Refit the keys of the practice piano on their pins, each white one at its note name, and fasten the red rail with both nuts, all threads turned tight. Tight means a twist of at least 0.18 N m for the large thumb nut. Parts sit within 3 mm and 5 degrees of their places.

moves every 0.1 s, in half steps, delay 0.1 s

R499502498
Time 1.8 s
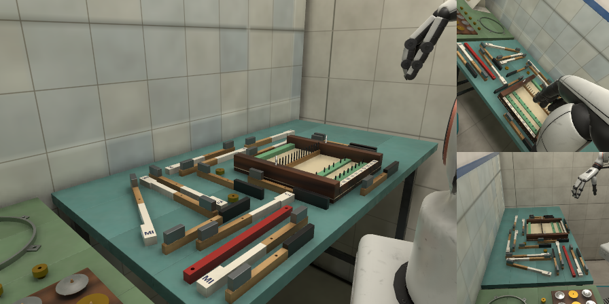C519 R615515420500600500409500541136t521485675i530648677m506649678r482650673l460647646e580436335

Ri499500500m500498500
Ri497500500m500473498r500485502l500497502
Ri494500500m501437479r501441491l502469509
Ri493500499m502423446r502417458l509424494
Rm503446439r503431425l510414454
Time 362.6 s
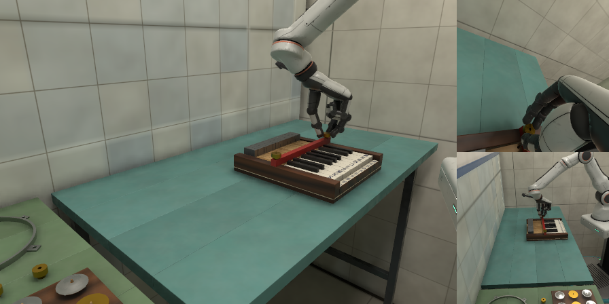C519 R575565496504600501599496516015t521547676i534582678m510584678r486558585l470558577e605447428

R501502497500522500500
R501502497498522501500t506532487i497485494m498482491r499501497l500501497
R501502497498520501500
R502502499500520500500t507532488r499502498
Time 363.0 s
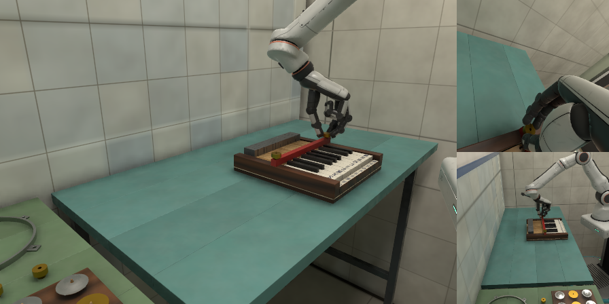C519 R575566496504600500600496500014t519548676i534581677m509585678r486559581l469559574e603449431

R502500499500520500500
R502500499500520500500
R502502499501522502500
R502500499501522502500t509531488r500501499
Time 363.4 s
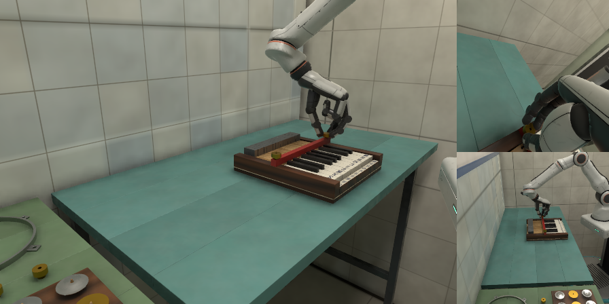C519 R575566496504600499599496485012t518549675i535581677m508584678r485560580l469559573e602452434

R502500499500520500500
R502500499500520500500
R501500497500522500500t511531488
R501500497500522500500
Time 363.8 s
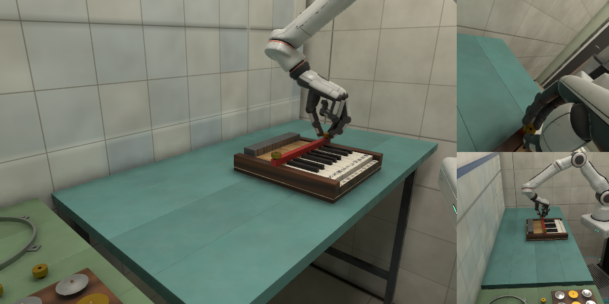C519 R575566496504600499595496470012t517549675i535580677m508584678r486561580l469559573e602454437

R502502499498520501500
R502502499498514501500t513531489i495486495m499482492
R501500497500510500500
R501500497500508500500
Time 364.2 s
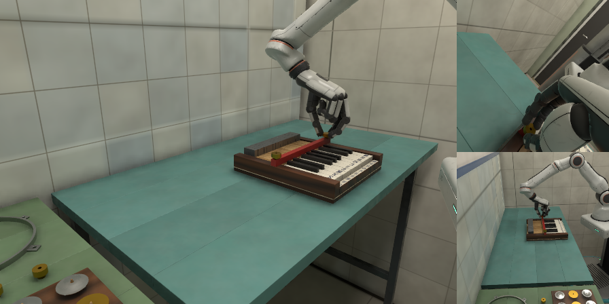C519 R575566496504600498591496458012t517549675i535580677m508584678r486561579l469559573e602455439

R501502497500508500500
R501502497500508500500
R501502497500508500500t513531488
R501502497500508500500
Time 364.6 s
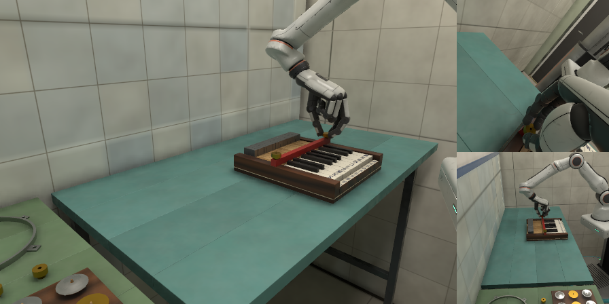C519 R575565497504600498588496453012t518549676i534580678m507584678r486561579l469559573e602456440

R501502497501510502500
R499502498501510502500
R499502498498508501500
R499502498498508501500
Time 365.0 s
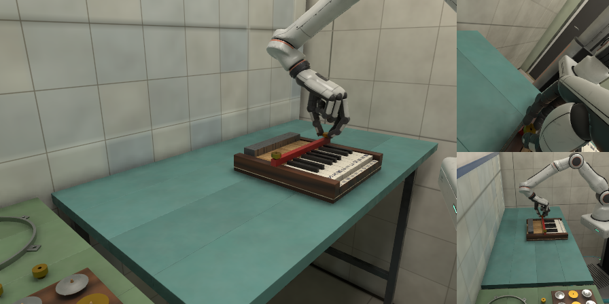C519 R575565497503600499586496449012t519549676i534580678m507584678r486561579l469559573e602456441

R500502500500500500500
hold
hold
hold
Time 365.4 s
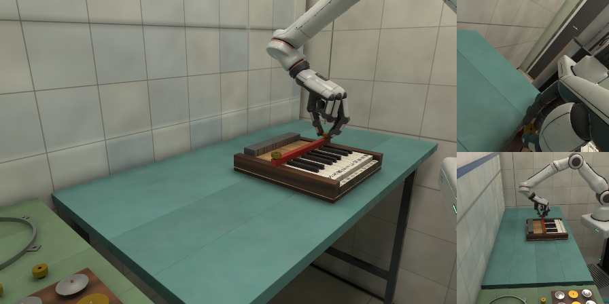C519 R575565497504600498585496448012t520549676i534581678m507584678r486561579l469559573e602457441

hold
Rt510526491i497487495m501484493
Rt504511497i499495498m501493497
Rt500499500i500501500m499500500
Rt500499500m499501500
Rt500498500i499502500m499501500
Rt501498500i499502500m500502500
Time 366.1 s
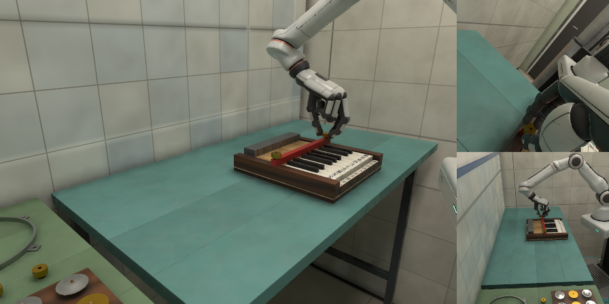C519 R575565497504600498585496448016t520547676i534582678m507586679r486561579l469559573e602457441

Rt501496500i500505500m500504500r500500501l500500501
Rt501493500i500510500m501508499r500497504l500500504
Rt501495500i500511499m502506499r500497509l500499505
Ri500506500m502502500r500499506l501498505
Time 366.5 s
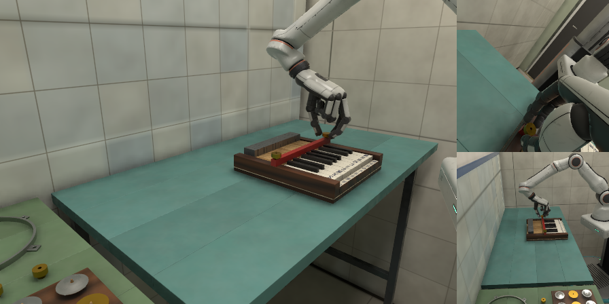C519 R575566497503600498585496447023t520544676i534586678m507590679r486561580l469559573e602457442

Ri500501500r500499504l501499504
Rt500499501i500498501r500500503l501497505
hold
Ri500499500r500500503l501498504
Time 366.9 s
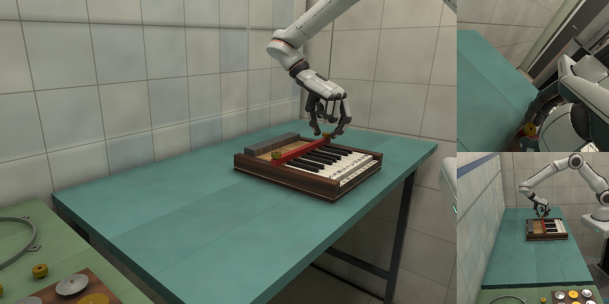C519 R575566497503600498585496447032t521540676i534594678m509593678r486557589l469557580e602457442

Rr500500503
R502500499t500499500i500501500m500501500r500500503
R505494502t501494500i500507500m500507500r500500502
R514484504t501488500i500512500m500512500
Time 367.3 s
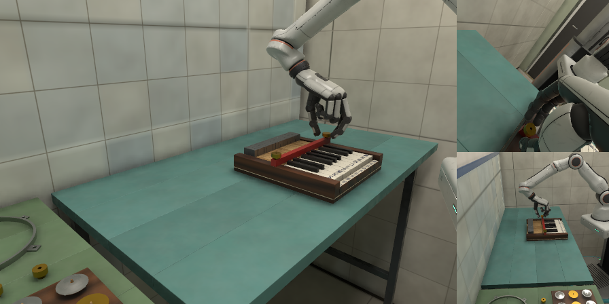C519 R575565497503600498585496447033t521539677i534593678m509593678r486557592l470555584e602457441

R534462516t500484500i500516500m500516500
R554440527t500487500i500513500m500512500
R570426536i500507500
R577422540
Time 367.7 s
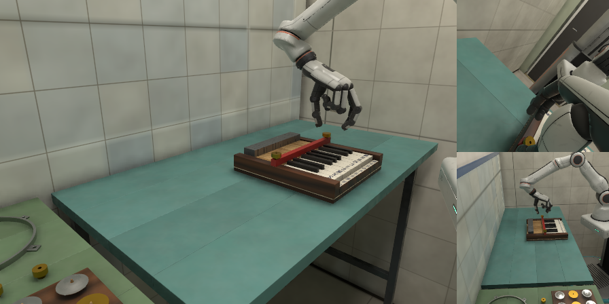C519 R580559499503600498585496447061t521526677i534608678m509608678r486557593l470555584e607453440

R561424532
R541426521
R522446511
R509468504
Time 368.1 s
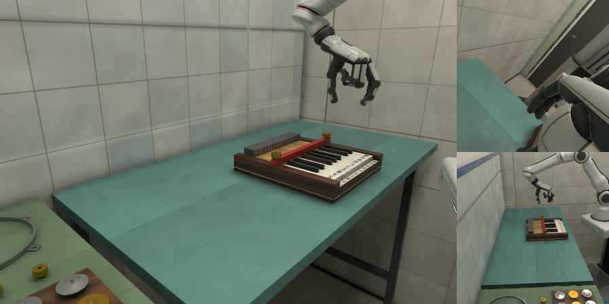C519 R595540507502600498585497448070t521521677i534612678m509612678r486557593l470555584e615448438

R502490499
hold
R500502500
hold
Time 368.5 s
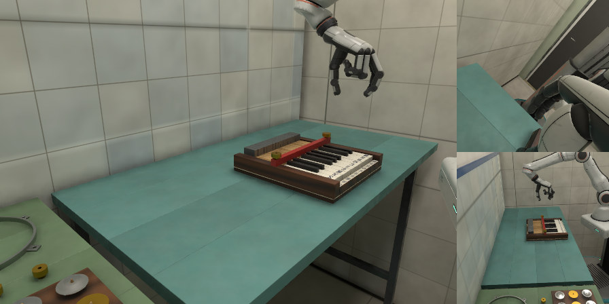C519 R596535507503600498585496448070t521521677i534612678m509612678r486557593l470555584e616447437

hold
hold
hold
hold
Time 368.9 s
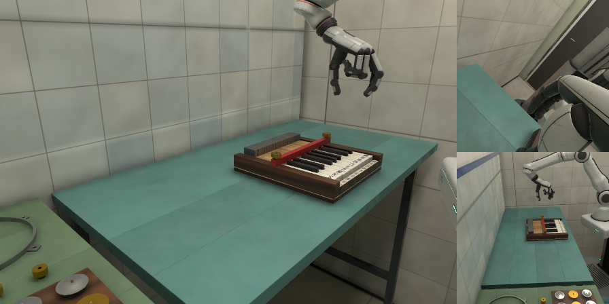C519 R596535508503600498585496447070t521521677i534612678m509612678r486557593l470555584e616447437

hold
hold
hold
hold
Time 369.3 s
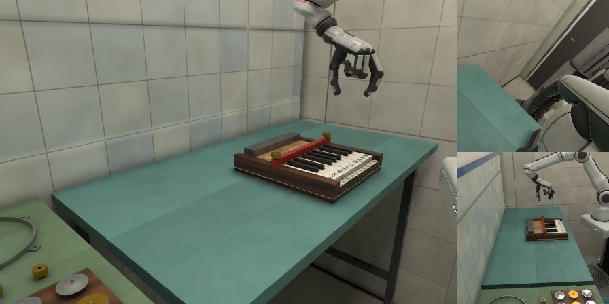C519 R596535508503600498585496447070t521521677i534612678m509612678r486557593l470555584e616447437

done
